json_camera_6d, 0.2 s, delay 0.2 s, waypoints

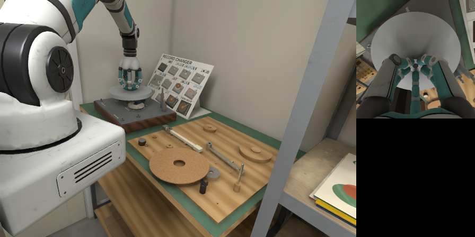R -235 -156 1023, -8 91 41, 68 35 -64, 23, tips 0 -18 145, 18 -6 146, 12 16 146, -12 17 146, -19 -7 146. Base. Camera 436, 8 -91 -41
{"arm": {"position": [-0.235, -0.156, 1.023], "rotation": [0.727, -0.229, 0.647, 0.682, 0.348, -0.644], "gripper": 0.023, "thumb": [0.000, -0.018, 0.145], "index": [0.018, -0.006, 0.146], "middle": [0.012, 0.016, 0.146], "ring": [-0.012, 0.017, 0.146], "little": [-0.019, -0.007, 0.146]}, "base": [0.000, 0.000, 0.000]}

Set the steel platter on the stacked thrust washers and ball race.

{"arm": {"position": [-0.235, -0.153, 1.025], "rotation": [0.733, -0.225, 0.642, 0.675, 0.353, -0.647], "gripper": 0.009, "thumb": [0.000, -0.008, 0.140], "index": [0.002, -0.001, 0.136], "middle": [0.002, 0.002, 0.136], "ring": [-0.001, 0.001, 0.135], "little": [0.000, 0.000, 0.134]}, "base": [0.000, 0.000, 0.000]}
